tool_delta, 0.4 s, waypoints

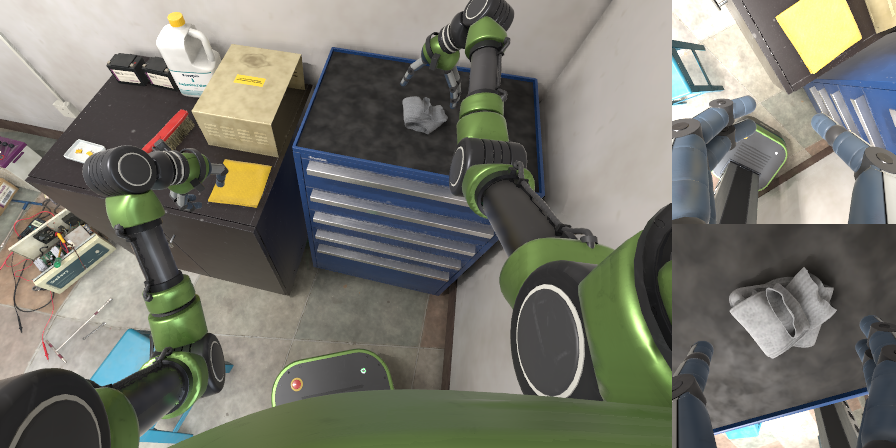R 253 605 721, 3 100 6, 86 0 -50, 126, tips 0 -75 145, 12 74 146, -12 74 147. L -290 607 399, -7 97 25, 76 -11 64, 50, tips 0 34 146, 12 -33 146, -12 -33 146. Base. Camera 1311, 0 89 46, 100 0 0

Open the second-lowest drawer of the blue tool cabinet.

R495501576500493496500i500500500m500500500 L462567556510526538499i500500500m500500500 B500500500
